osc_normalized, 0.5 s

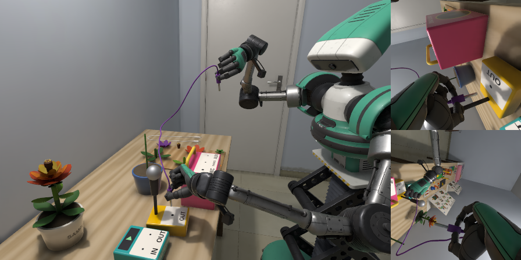R 528 21 439, 88 6 -48, -7 100 0, 2, tips 17 34 106, 20 58 107, 6 45 63, -10 43 56, -22 42 50. L 675 207 122, 87 -15 -47, 17 99 -1, 3, tips 18 -33 106, 20 -58 108, 6 -46 62, -10 -43 56, -22 -42 50. Base. Camera 583 790 527, 1 -94 -33, -100 -1 1

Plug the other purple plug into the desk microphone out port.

[0.000, 0.000, 0.000, 0.000, 0.000, 0.000, 1.00, 0.000, 0.000, 0.000, 0.000, 0.000, 0.000, 0.000, 0.000, 0.000, 0.000, 0.000, 0.000, 0.000, 0.000, 0.000, -0.010, -0.020, -0.152, -0.035, -0.040, 0.000, 1.00, 0.000, 0.000, 0.000, 0.000, 0.000, 0.000, 0.000, 0.000, 0.000, 0.000, 0.000, 0.000, 0.000, 0.000, 0.000, 0.000, 0.000, 0.000]
